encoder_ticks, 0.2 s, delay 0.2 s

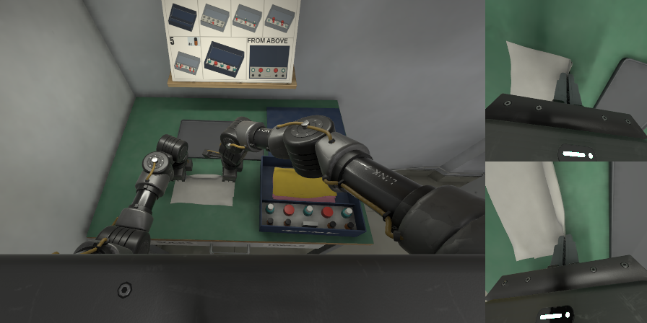R joints 60 -14 -114 37 -47 -3 55, 512 62 25, 6 17 -98, 100 -1 6, 2. L joints 16 3 -9 74 -13 -87 111, 513 231 25, 5 7 -100, 100 0 5, 2. Torso joints 939. Base. Head 0 60. Camera 116 0 818, 50 0 -86, 0 -100 0
2729,1889,748,2474,1509,2013,2678,2,2225,2081,1942,2894,1897,1059,3316,2,939,0,0,2048,2049,2730

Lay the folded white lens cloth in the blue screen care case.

2726,1883,744,2455,1511,2023,2671,15,2231,2081,1941,2883,1897,1065,3314,15,939,0,0,2048,2050,2730
